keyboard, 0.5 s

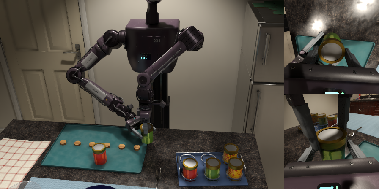R -16 998 1338, 64 20 -74, -76 1 -65, 84. L -17 962 1338, 0 100 0, -16 0 -99, 69. Base. Camera 1101, -2 49 87, 100 4 0

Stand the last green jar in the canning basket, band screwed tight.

R> a31 f1 w14 L> d27 r16 s23 x12
